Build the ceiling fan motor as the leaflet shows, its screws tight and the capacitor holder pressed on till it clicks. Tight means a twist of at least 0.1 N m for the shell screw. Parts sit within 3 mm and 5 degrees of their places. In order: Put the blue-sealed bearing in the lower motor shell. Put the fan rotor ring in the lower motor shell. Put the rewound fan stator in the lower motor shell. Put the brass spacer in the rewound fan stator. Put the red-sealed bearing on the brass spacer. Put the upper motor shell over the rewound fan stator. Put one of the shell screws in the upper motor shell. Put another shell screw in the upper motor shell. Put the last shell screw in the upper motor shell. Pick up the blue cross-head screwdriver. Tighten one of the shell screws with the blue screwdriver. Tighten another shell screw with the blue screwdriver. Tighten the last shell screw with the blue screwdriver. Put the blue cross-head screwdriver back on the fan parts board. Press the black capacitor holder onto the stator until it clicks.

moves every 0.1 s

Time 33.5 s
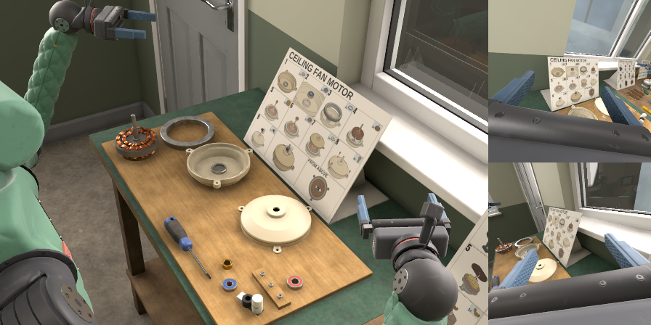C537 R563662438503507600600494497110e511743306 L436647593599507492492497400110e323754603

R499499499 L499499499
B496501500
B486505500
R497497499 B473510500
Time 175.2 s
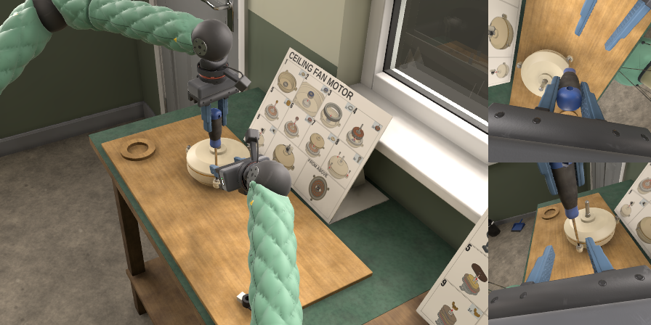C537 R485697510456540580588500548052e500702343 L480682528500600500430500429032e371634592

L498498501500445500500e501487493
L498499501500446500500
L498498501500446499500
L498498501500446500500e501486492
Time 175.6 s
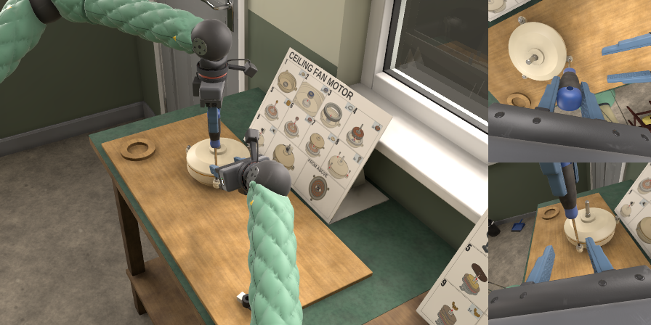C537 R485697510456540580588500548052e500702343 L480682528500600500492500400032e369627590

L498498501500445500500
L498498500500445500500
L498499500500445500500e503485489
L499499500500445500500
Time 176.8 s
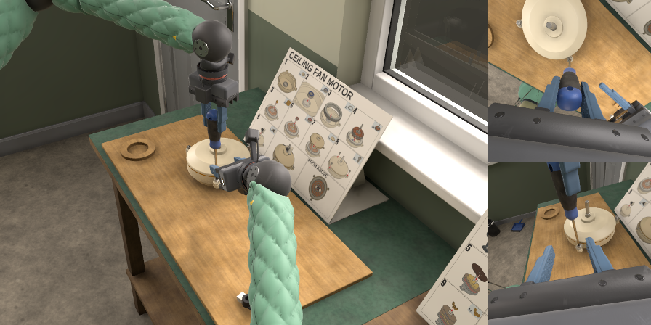C537 R485697510456541580588500548052e500702343 L480683528499600500573501431032e367617585

L499501501500556500500e510524509
L499501501500557500500
L499501500500556500500
L499501501500555500500e509523508
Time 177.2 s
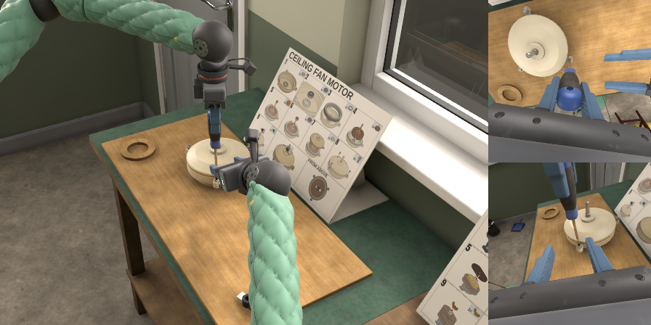C537 R485697510456540580588500548052e500702343 L480683528499600501499501400032e369626589

L499501501499556500500
L498501500499557500500e509522506
L498501500500555499500
L498501500500557499500
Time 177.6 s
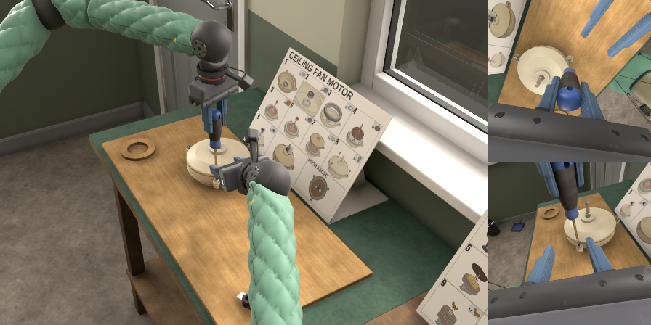C537 R485697510456540580588500548052e500702343 L480683528500600501426501432032e370633591

L499501501499556500500e509522505
L499501501499556500500
L499501500500555500500e509519503
L498501500500557500500
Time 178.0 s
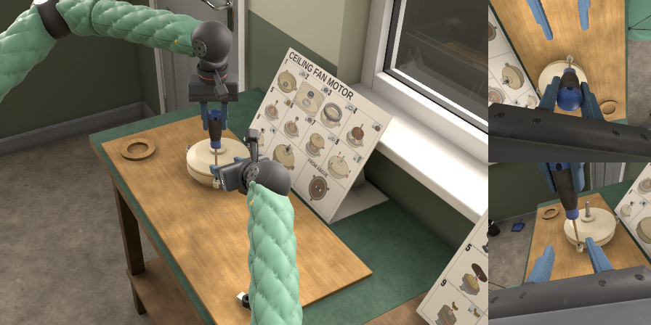C537 R485697510456540580588500548052e500702343 L480683527500600501400500508032e372639593

L498501500499556500500e508520503
L498501501499557500500
L498501500499555500500e508519502
L498501500500555500500
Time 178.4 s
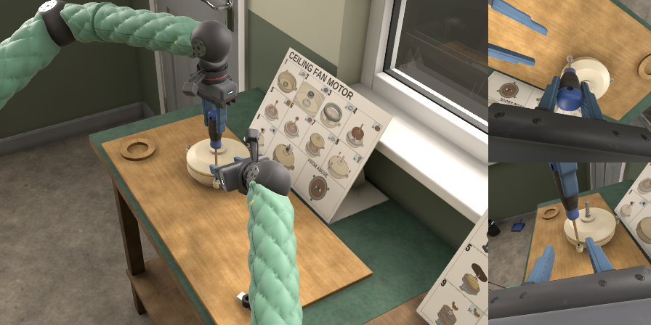C537 R485697510456541580588500548052e500702343 L480683528500600500438500578032e374645595

L498501500500557500500e507518502
L498501501499556500500
L498501501499556500500
L498501501500553500500e508516500
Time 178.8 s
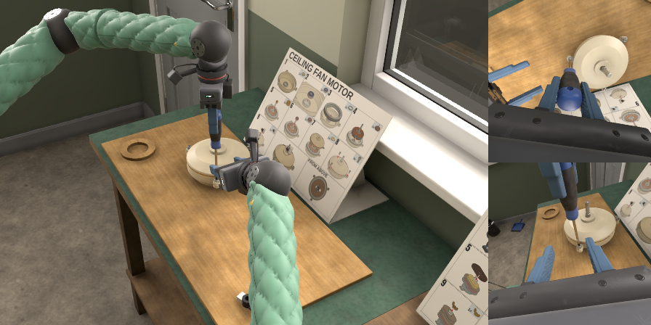C537 R485697510456540580588500548052e500702343 L479683528500600500506500600032e375651596

L498501500500533500500
L498501500500512500500
hold
hold
L499499501500499500500
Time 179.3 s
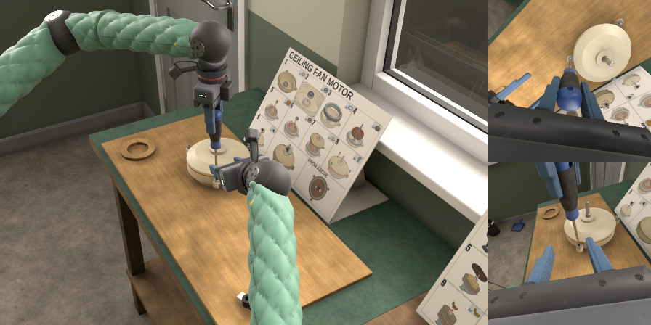C537 R485697510456540580588500548052e500702343 L479683528500600500534500594032e376652596

L499497500500494500500
L499496500500475500500
L498496500500456500500e501492497
L498497500500448499500e499491498
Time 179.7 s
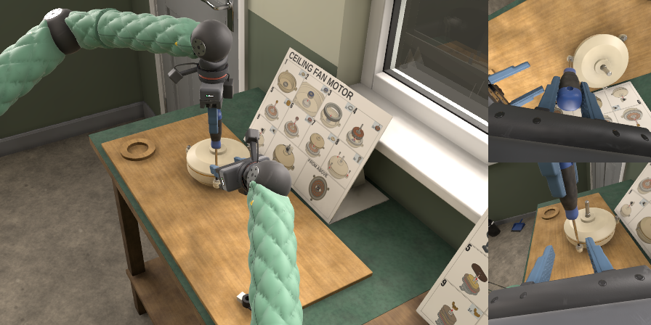C537 R485697510456540580588500548052e500702343 L480683528500600500499500600032e375650595

L498498500500446499500
L499498501499446500500e501492497
L499499501499445500500
L499499501500445500500
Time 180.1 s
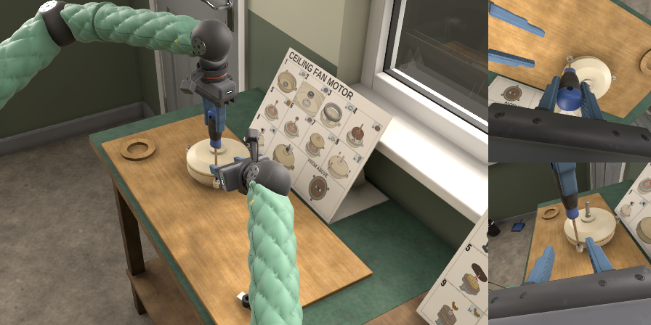C537 R485697510456540580588500548052e500702343 L480683528500600500427500569032e374645595

L499498500500445500500e501489495
L499498500500445500500
L499498500500445500500
L499499501500445500500e501489495
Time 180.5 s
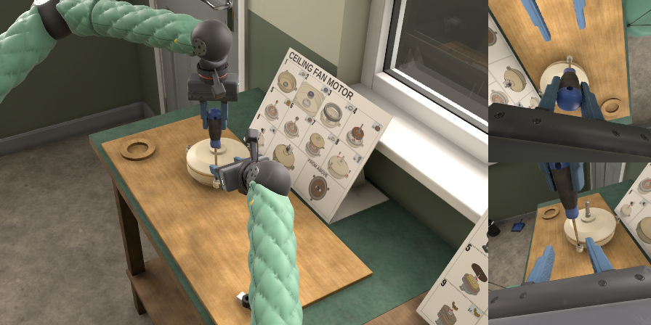C537 R485697510456540580588500548052e500702343 L480683528500600500400500504032e372639593

L498498501500446499500
L498498501500446499500
L498498501500445500500e501488494
L499498500500445500500
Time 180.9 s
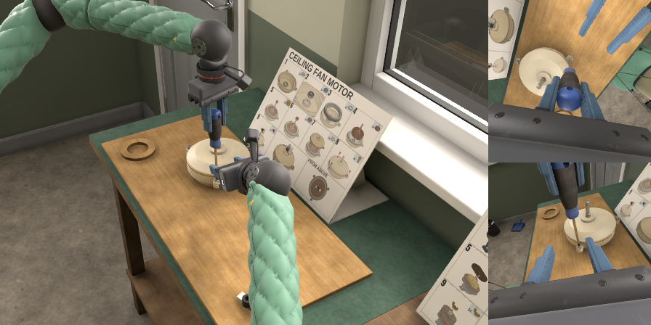C537 R485697510456540580588500548052e500702343 L480683528500600500436500423032e370632592

L499498500500446500500
L498499501500446500500e502487492
L498498501500446500500
L498498500500445500500
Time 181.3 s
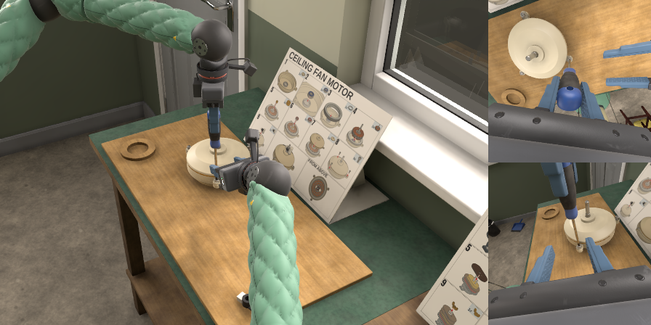C537 R485697510456540580588500548052e500702343 L480683528500600500501500400032e368625589

L498498500500446500500e502485490
L498498500501445500500
L498498500501446500500
L499498500500446500500e502484488
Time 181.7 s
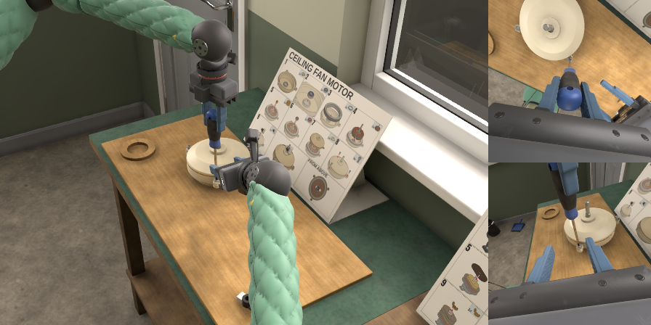C537 R485697510456540580588500548052e500702343 L479683528500600500574501433032e366617585

L499499500500450500500
L498500500500467500500
L498502500500493500500
L498502501500521500500
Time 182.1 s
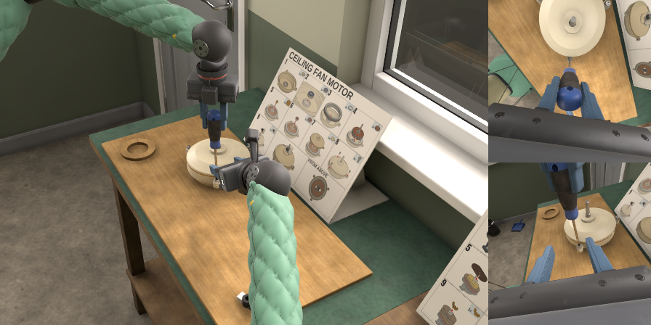C537 R485697510456540580588500548052e500702343 L479683528500600500598500482032e365612582

L499501501499543500500e510522510
L499501501499553500500
L499501500500555500500
L499501500500556500500e510526510
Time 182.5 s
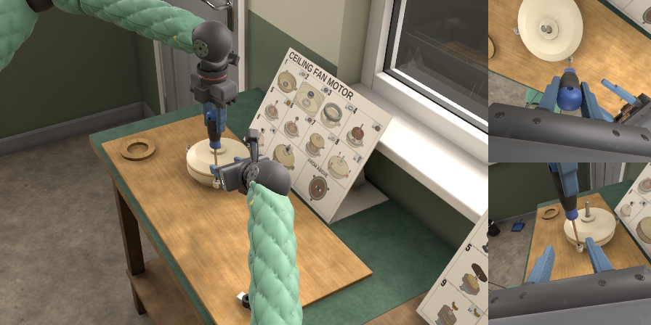C537 R485697510456541580588500548052e500702343 L480683528500600500571501429032e367620586

L499501501499555500500
L498501501499556500500e509524508
L498501501499556500500
L499501500500556500500
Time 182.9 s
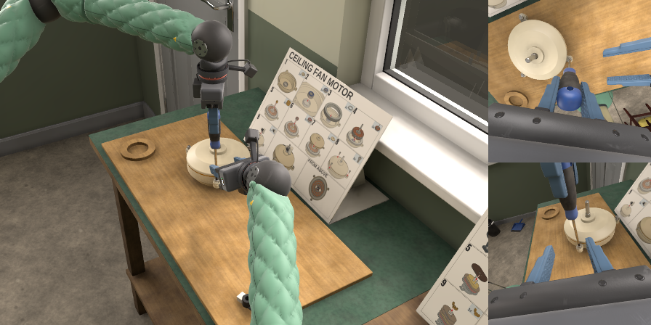C537 R485697510456541580588500548052e500702343 L480683528500600500487500401032e369628590

L499501500500555500500e510522506
L499501500500557500500
L498501501499556500500e508520505
L498501501499556500500
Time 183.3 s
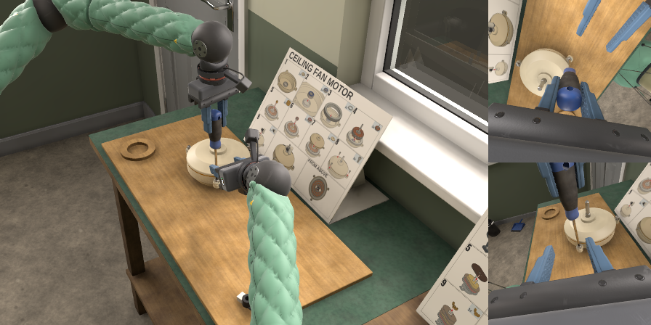C537 R485697510456540580588500548052e500702343 L480683528500600501419500442032e371634592

L498501500499555500500
L499501500500556500500e510521503
L499501500499556500500
L498501500499556500500e508519503
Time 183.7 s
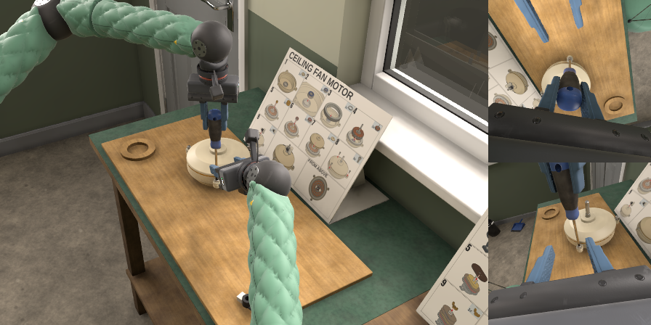C537 R485697510456540580588500548052e500702343 L480683528500600500402500519032e373641594

L498501500499556500500
L498501500499556500500
L498501500500555500500e508518501
L498501500500555500500
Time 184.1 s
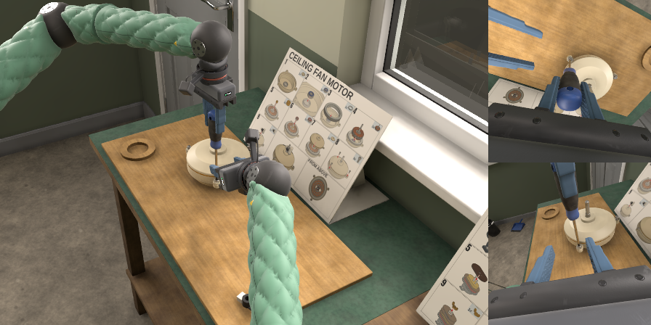C537 R485697510456541580588500548052e500702343 L480683528500600500446500584032e374647595

L498501500500557500500e507516501
L498501500499556500500
L498501501499552500500
L499501500500533501500
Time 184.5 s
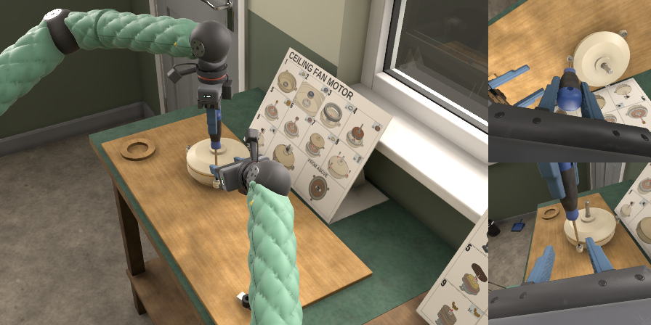C537 R485697510456540580588500548052e500702343 L479683528500600500523500597032e375652596

L499501500
hold
hold
L498499501500499500500
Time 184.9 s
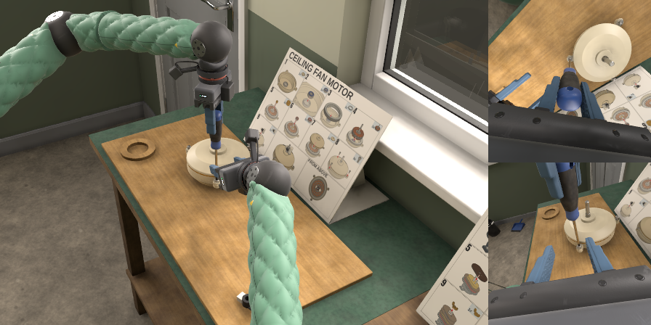C537 R485697510456540580588500548052e500702343 L480683528500600500534500594032e376653596

L498497501500493500500e503499498
L498496500500475500500
L498496500500457500500e501492497
L498497500500448500500e500491497
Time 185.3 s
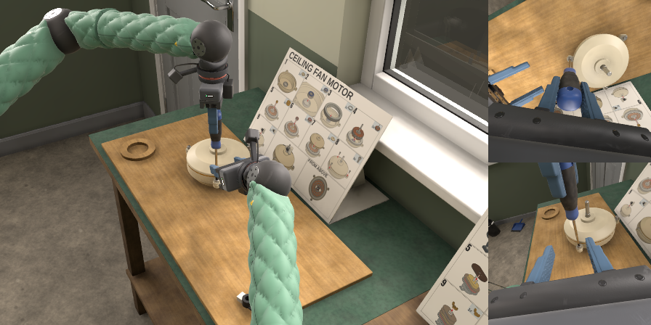C537 R485697510456540580588500548052e500702343 L480683528500600500499500600032e375650595

L499498500500446500500
L499498500500445500500e501492497
L499499501500445500500
L499498501500445499500e499490497
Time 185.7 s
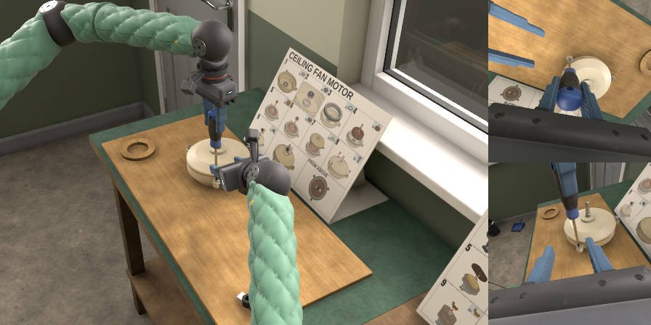C537 R485697510456540580588500548052e500702343 L480683528500600500427500568032e374645595

L499498501500446499500
L498498500500446500500
L498499500500445500500e501489495
L499498500500446500500
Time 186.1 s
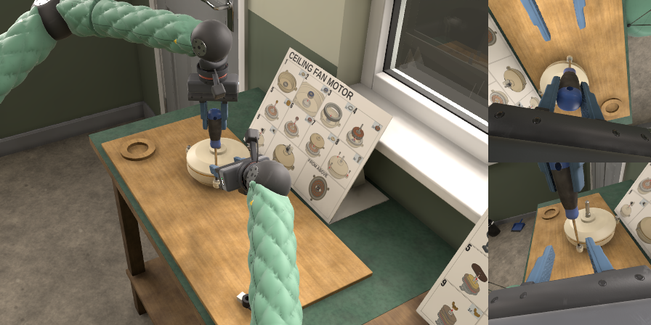C537 R485697510456540580588500548052e500702343 L480683528500600500400500494032e372639593

L499498500500446499500
L498499501500446500500e501488494
L498498501500445499500
L498498500500444499500
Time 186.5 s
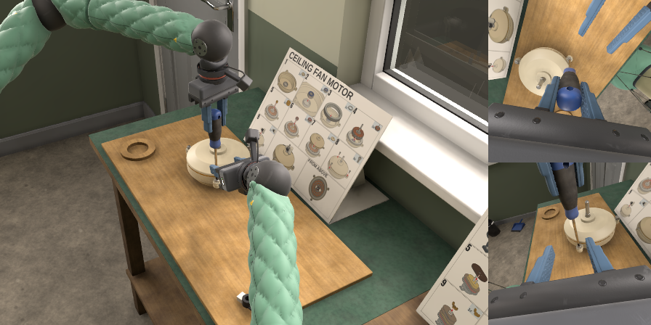C537 R485697510456540580588500548052e500702343 L480683528500600500436500423032e370632591

L498498500500446500500e502488493
L498498501500447500500
L499498500500447500500
L499499500500445500500e502486491
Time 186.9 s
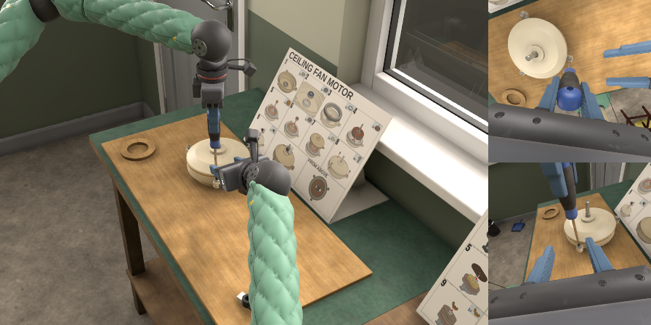C537 R485697510456540580588500548052e500702343 L480683528500600500511500401032e368626589

L498498500500445500500
L498498500500445500500
L498498500500446500500e502484488
L499498500500445500500
